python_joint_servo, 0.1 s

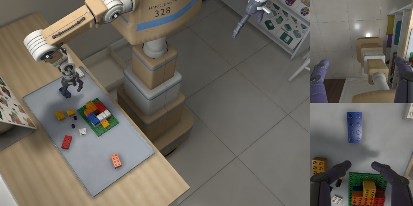R joints -14 83 -99 112 25 -26 -15, -66 -467 70, -1 0 -100, -7 100 0, 39, tips 0 -28 146, 0 28 147. L joints 139 7 -113 82 -84 50 -113, 383 142 538, 0 0 -100, 0 -100 0, 126, tips 0 75 146, 0 -74 147. Torso joints 627. Base. Camera 878 -799 1458, -39 38 -84, 62 78 6
right.servo_j([-0.243, 1.455, -1.724, 1.953, 0.444, -0.460, -0.260])
right.gripper.move(0.039)
right.move_thumb(0.000, -0.028, 0.146)
right.move_index(0.000, 0.028, 0.147)
left.servo_j([2.423, 0.129, -1.980, 1.432, -1.461, 0.866, -1.970])
left.gripper.move(0.126)
left.move_thumb(0.000, 0.075, 0.146)
left.move_index(0.000, -0.074, 0.147)
torso.move(0.627)
base.move(0.000, 0.000, 0.000)

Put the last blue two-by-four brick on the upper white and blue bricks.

right.servo_j([-0.363, 1.357, -1.791, 1.774, 0.632, -0.370, -0.298])
left.servo_j([2.422, 0.128, -1.982, 1.431, -1.460, 0.865, -1.972])
